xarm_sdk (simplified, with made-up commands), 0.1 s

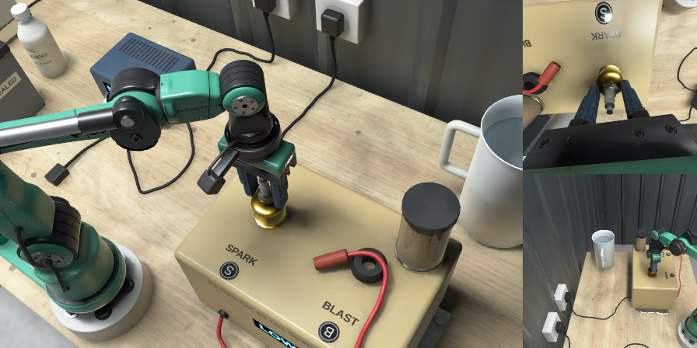R 180 -210 1129, 0 0 -100, -10 100 0, 30. Camera -75 -465 1679, 41 41 -82, 57 -81 -12
arm.set_servo_cartesian([180.2, -209.8, 1128.6, -179.9, 0.1, -174.5])
arm.set_gripper_position(332)

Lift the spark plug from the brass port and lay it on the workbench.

arm.set_servo_cartesian([180.0, -209.7, 1128.5, -180.1, 0.5, -202.5])
